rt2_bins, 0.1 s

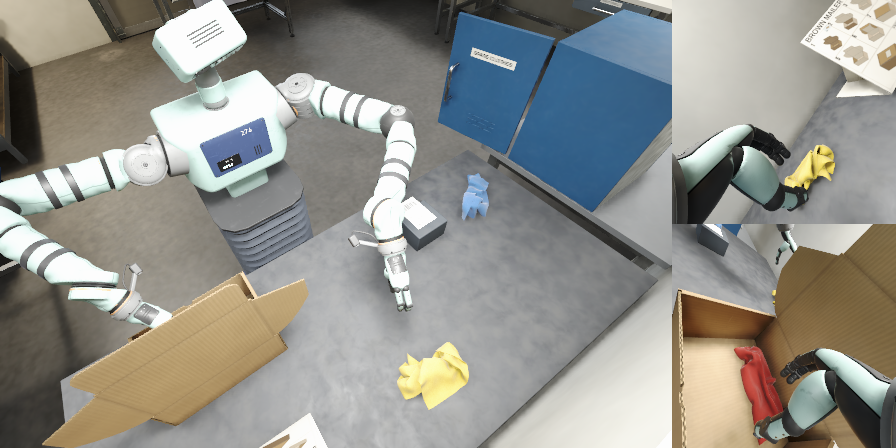R 407 -352 172, 0 0 -100, 83 55 0, 59, tips 13 3 105, 18 75 105, 3 75 105. L 651 119 193, 20 -6 -98, -94 28 -21, 40, tips 12 -13 104, 18 -65 105, 3 -66 106. Base. Camera 884 -138 925, -54 28 -79, 54 84 -7

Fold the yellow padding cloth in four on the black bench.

0 128 128 128 128 128 128 67 128 128 128 128 128 128 128 128 128 129 128 126 128 128 128 130 128 128 128 128 128 128 128 128 128 128 128 128
